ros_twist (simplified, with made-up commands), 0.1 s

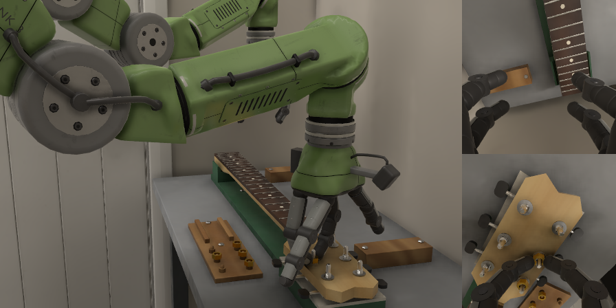R 421 -102 924, 0 0 -100, -83 -56 0, 126, tips 18 -104 128, 18 103 128, -18 12 145, -18 -13 145. L 482 412 1015, 0 0 -100, -97 26 0, 66, tips 19 41 146, 18 -41 146, -18 -41 146, -18 41 146. Base. Camera 159 -706 1222, 22 94 -24, 97 -23 0

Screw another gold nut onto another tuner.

right_twist: {linear: {x: -0.032, y: -0.006, z: 0.000}, angular: {x: 0.00, y: 0.00, z: -1.92}}
right_gripper: {position: 0.126}
right_thumb: {thumb_x: 0.000, thumb_y: 0.000, thumb_z: 0.000}
right_index: {index_x: 0.000, index_y: 0.000, index_z: 0.000}
right_middle: {middle_x: 0.000, middle_y: 0.000, middle_z: 0.000}
right_ring: {ring_x: 0.000, ring_y: 0.000, ring_z: 0.000}
left_twist: {linear: {x: 0.000, y: 0.000, z: 0.000}, angular: {x: 0.00, y: 0.00, z: 0.00}}
left_gripper: {position: 0.066}
left_thumb: {thumb_x: 0.000, thumb_y: 0.000, thumb_z: 0.000}
left_index: {index_x: 0.000, index_y: 0.000, index_z: 0.000}
left_middle: {middle_x: 0.000, middle_y: 0.000, middle_z: 0.000}
left_ring: {ring_x: 0.000, ring_y: 0.000, ring_z: 0.000}
cmd_vel: {linear: {x: 0.000, y: 0.000}, angular: {z: 0.00}}
